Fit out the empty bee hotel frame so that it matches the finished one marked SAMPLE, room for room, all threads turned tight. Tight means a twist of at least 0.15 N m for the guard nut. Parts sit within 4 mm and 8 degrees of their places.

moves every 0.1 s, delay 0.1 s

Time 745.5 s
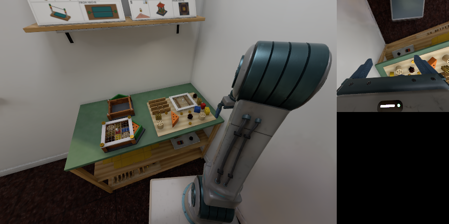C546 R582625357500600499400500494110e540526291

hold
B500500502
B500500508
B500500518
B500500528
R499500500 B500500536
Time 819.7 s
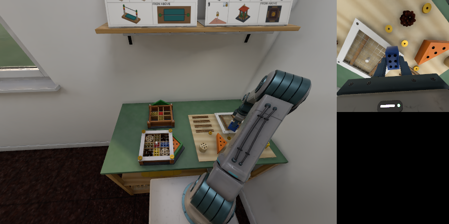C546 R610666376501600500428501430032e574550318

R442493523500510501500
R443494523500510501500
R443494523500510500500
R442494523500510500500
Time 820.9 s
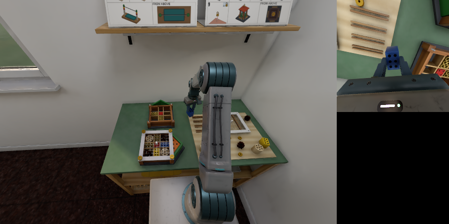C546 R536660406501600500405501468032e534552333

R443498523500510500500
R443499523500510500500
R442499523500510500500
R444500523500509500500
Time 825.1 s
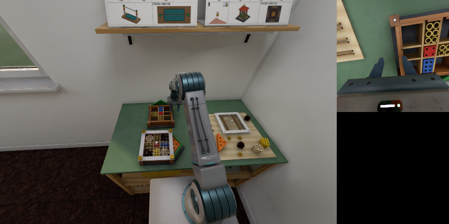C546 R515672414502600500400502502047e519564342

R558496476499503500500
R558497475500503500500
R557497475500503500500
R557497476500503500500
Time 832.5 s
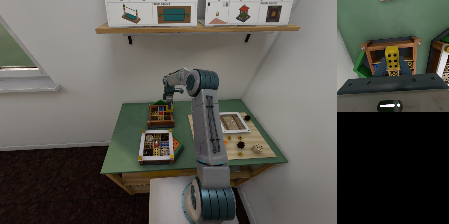C546 R501662414501600500504500400032e529561341

R493505503
hold
hold
hold
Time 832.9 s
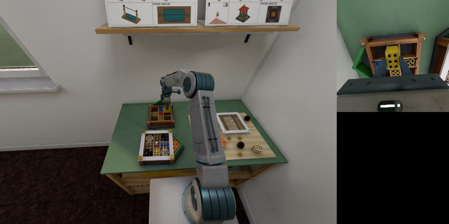C546 R498664416501600500504500400032e527564343

R501505500499500500500
R501510499499500501500
R500512499
R500511500
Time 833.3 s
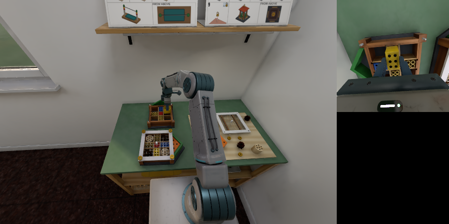C546 R498667415500600499504499400032e527566344

R500511500
R500512500
R500517500
R500521500
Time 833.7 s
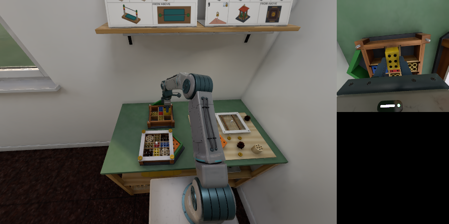C546 R498673416500600500504500400032e527569346

R500520500
R501515500
R501508500
hold
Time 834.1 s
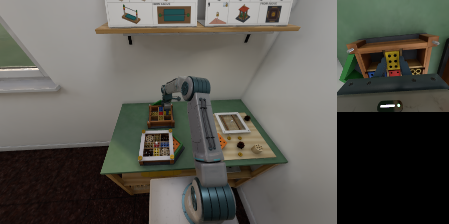C546 R498679415500600499504499400032e526572347

hold
hold
R500500500500500500534
hold
hold
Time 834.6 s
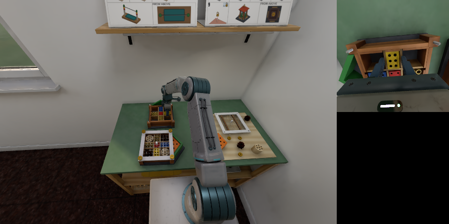C546 R498680415500600499504499400067e527572348

R500500499
R501495498
R502487497500501500500
R509480490500504500500
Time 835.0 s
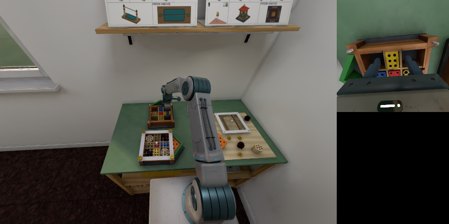C546 R498677415500600500504500400066e527570347

R519478477500508500500
R529480465500511500500
R535484458500513500500
R537488455499514500500
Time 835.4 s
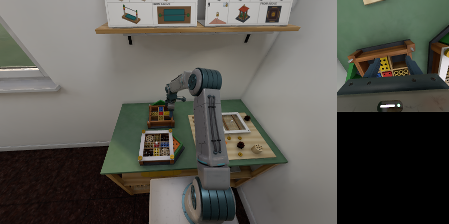C546 R509669402500600500489500401066e533555336

R539491454499515500500
R539494454499516500500
R539496454499516499500
R539497454500515499500
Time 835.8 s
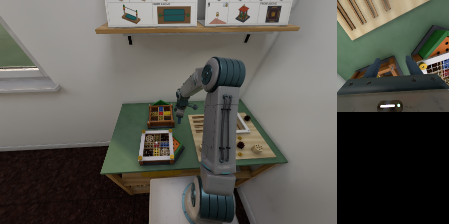C546 R526666382500600500466500406066e539542323

R538499453500515500500
R539501453499515500500
R539503454499515500500
R538505455500515500500
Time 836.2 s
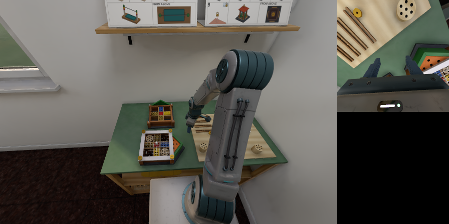C546 R542666361500600500446500416066e544535311

R537508456500514500500
R532511462499512500500
R526515470499508500500
R518516479500504500500
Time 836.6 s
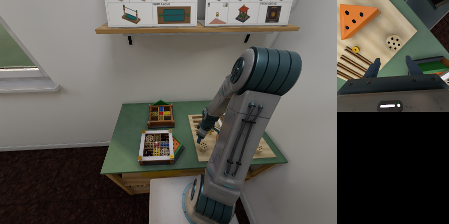C546 R555671345500600500432500427066e549533306

R511516487500502499500
R505511494
R501505499
R500501500
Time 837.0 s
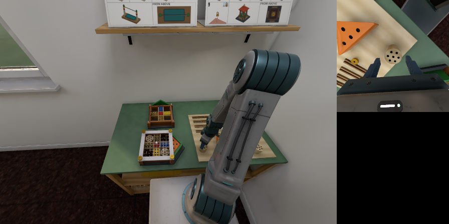C546 R558676341500600500431500428066e551535309

hold
hold
R499507500
R499514500500500501500
R499516500
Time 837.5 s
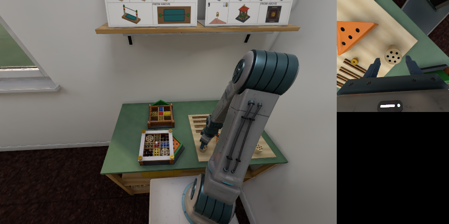C546 R558677341500600500431500428066e551536310

R500514500
R500508500
hold
hold
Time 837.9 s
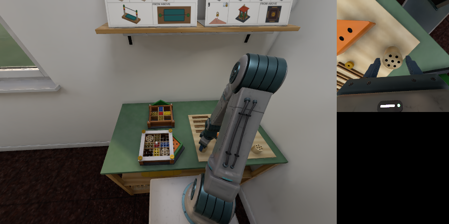C546 R558682341500600500431500428066e553539315

R500500499
R500500499500500500475
R500500500
hold
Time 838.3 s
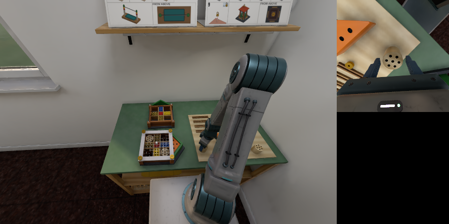C546 R558682341500600500431500428052e553539315

hold
R500498500
R500490500
R498481501
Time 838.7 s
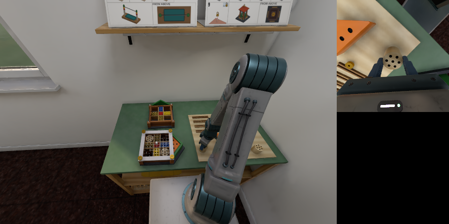C546 R558682341500600500431500428050e553538313

R488472508500502500500
R475468517499504500500
R463470525499506500500
R456474530500507500500
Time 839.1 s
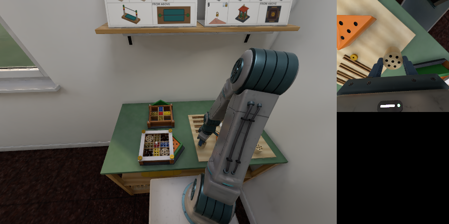C546 R551670346500600500428500431050e545532306

R453479532500508500500
R452482532500508500500
R451485533500509500500
R450487533500509501500
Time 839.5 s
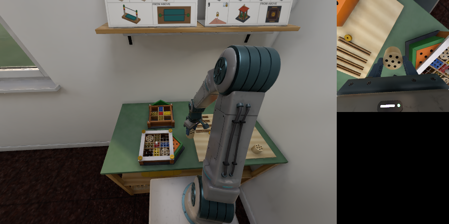C546 R531661360501600499420500440050e534532308

R450489534500508501500
R451491534500508500500
R450492534501509500500
R450494534501509500500
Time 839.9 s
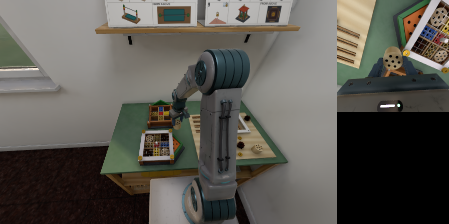C546 R512657373501600499414500450050e527536313

R450496534500508501500
R450499534500508501500
R452503533500508500500
R454507531500508500500
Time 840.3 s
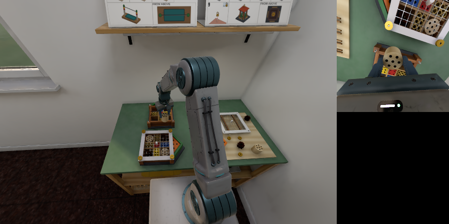C546 R488655390501600499407500462050e513547325

R462512526501506501500
R472515520501504501500
R483516512
R492515506
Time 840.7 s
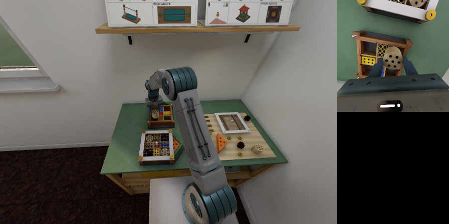C546 R474661400500600499405500470050e505557333

R497509502
hold
hold
hold
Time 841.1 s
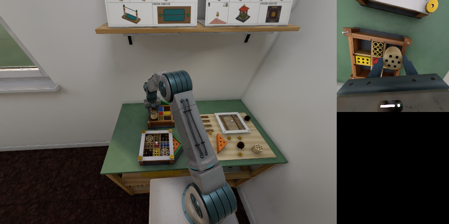C546 R472664401500600500405500470050e505559334

R501505499
R501510499500500499500
R500512500
R500512500
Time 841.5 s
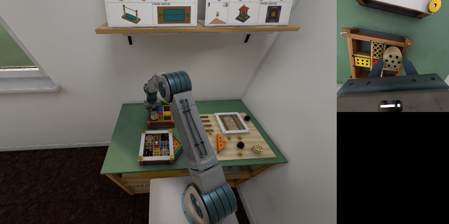C546 R472668401501600500405501470050e504560335

R501514500
R501517500
R500518500
R500517500
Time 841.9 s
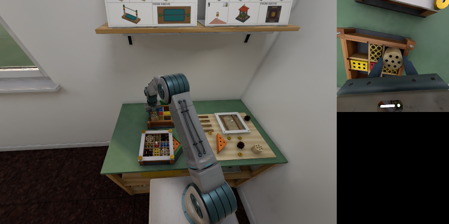C546 R472674401501600499405501470050e503563336

R500510500
hold
hold
hold
R501500500500500500516
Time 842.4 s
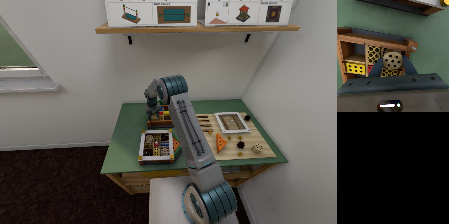C546 R472677401501600500405501470050e502565338

hold
hold
hold
R502496499
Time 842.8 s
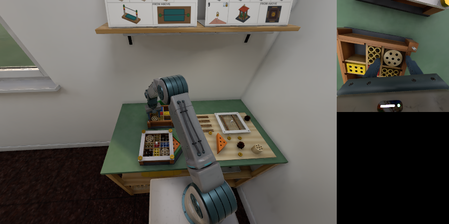C546 R473677401501600500405501470066e503565338

R507489497
R520485493
R536486487
R550489483
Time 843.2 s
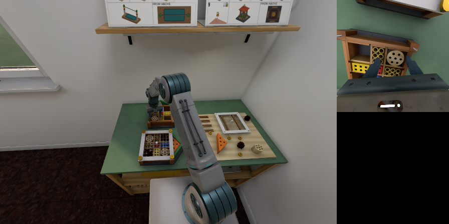C546 R478673399501600500405501470066e508558335

R557491481500501500500
R559492480
R559494479
R559495479
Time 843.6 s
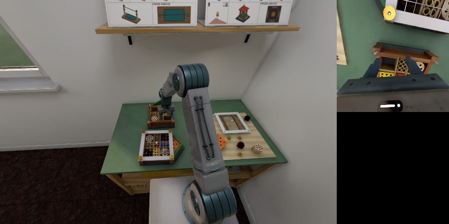C546 R502669390501600500404501471066e521548328

R560496479500501500500
R560497479
R560497479
R559497479
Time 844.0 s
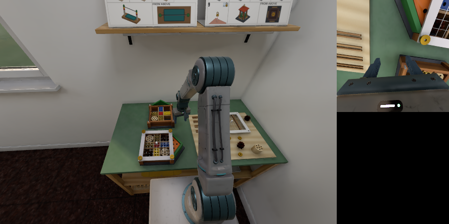C546 R528668381500600500404500472066e534542322

R560498480
R560499480499501499500
R560499480
R559499479500501500500
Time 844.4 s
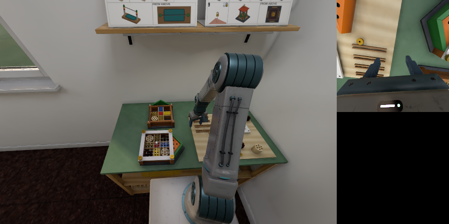C546 R553667372500600500404500472066e546539317

R560499479
R560499479500501500500
R560500479
R560501479
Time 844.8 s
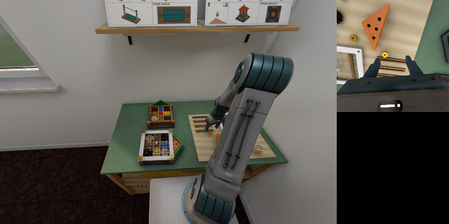C546 R579666363500600500404500474066e559539311

R560501479500501499500
R560502479
R560503479
R560503479500501500500
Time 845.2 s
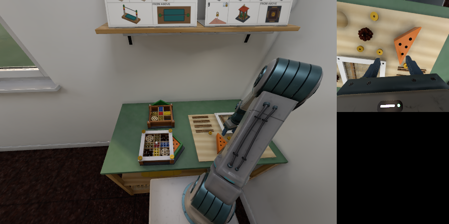C546 R605667353500600500403500474066e572541307

R559504479
R558505480
R557507481
R552508482
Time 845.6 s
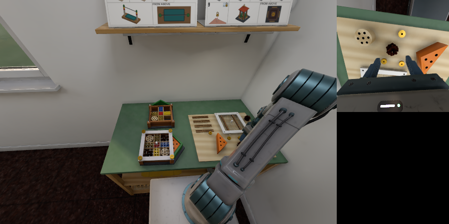C546 R630669344500600500403500475066e586548303

R544509484500501499500
R532510488
R520512493
R510509497
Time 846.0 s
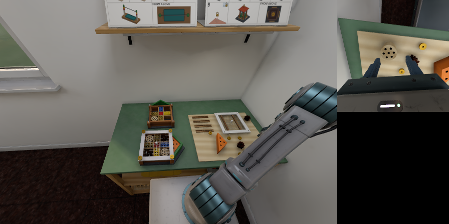C546 R647673338500600500403500476066e594554301

R504504499
R500501500500500500500
hold
hold
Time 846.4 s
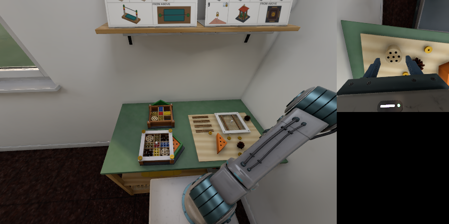C546 R648675337500600500403500476066e595555301

R499507501
R498515501
R499518501
R499515500
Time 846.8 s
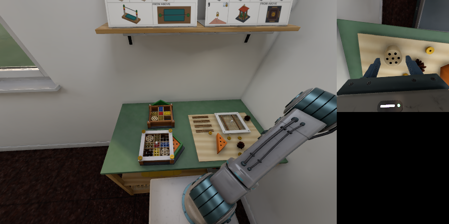C546 R648680338500600500403500476066e597558303

R499509500
R500503500
hold
hold
R500499500500500500475
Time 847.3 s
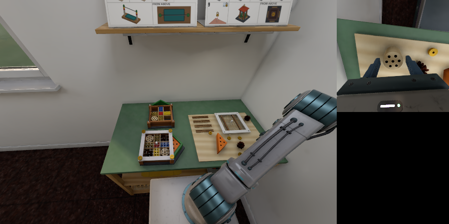C546 R648683338500600500403500476066e598559304

hold
hold
hold
R500499500
R499490500
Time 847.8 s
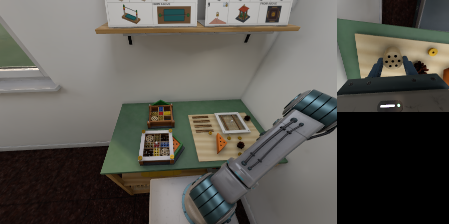C546 R648683338500600500403500476051e598559303

R497480501
R485471508
R471469517500501500500
R459472524500502500500
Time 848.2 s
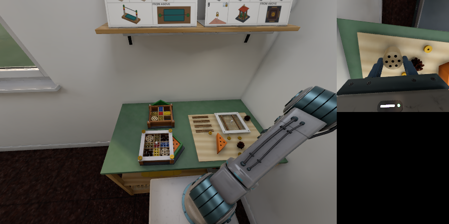C546 R644673340500600500403500476051e590552303

R452477528
R449481530500502500500
R447484531
R447486531500502501500
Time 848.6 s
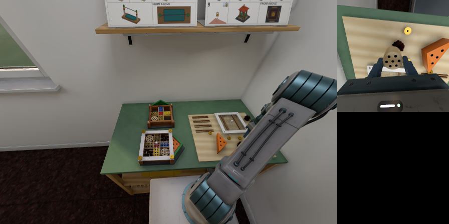C546 R623664352501600500402501479051e576544307

R447487531500502501500
R447489531500502501500
R446490531500502500500
R446491531500502500500
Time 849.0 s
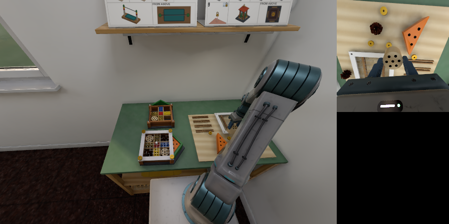C546 R601659366500600500402500482051e564540311

R447491532500502500500
R447492532500502500500
R446493531500502501500
R446494532500502501500
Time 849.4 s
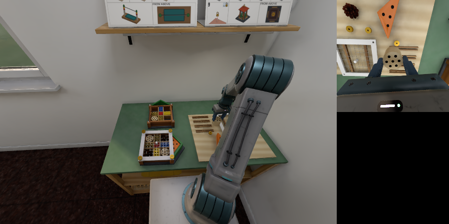C546 R581656378501600500401501485051e556540315

R446495531500502500500
R446496532500502500500
R446496531500502500500
R447497532500502500500
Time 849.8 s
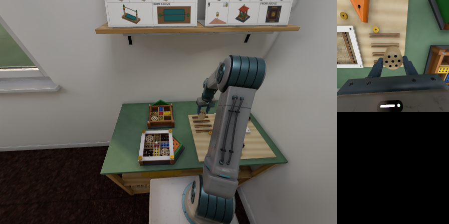C546 R558653392501600499401501488051e546542322

R447498532500502500500
R446500532500502500500
R446501531500502501500
R447502531500502501500
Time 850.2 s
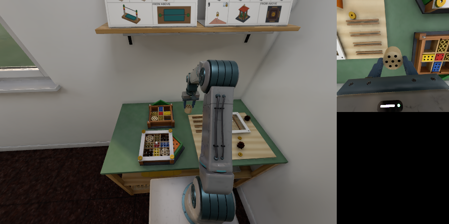C546 R535653406501600499400501491051e535549330

R447504531501502500500
R448508530501502500500
R451511528500502500500
R460515524
